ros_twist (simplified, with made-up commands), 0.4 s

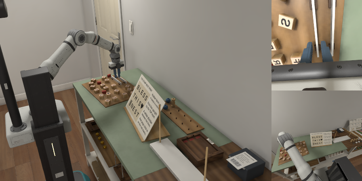R 357 -604 68, 0 -1 -100, 13 -99 1, 20. Base. Camera -1566 38 978, 82 -34 -46, -40 -91 -5

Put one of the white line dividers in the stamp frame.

twist: {linear: {x: -0.005, y: 0.000, z: -0.071}, angular: {x: 0.00, y: 0.00, z: 0.00}}
gripper: {position: 0.020}
cmd_vel: {linear: {x: 0.000, y: 0.000}, angular: {z: 0.000}}
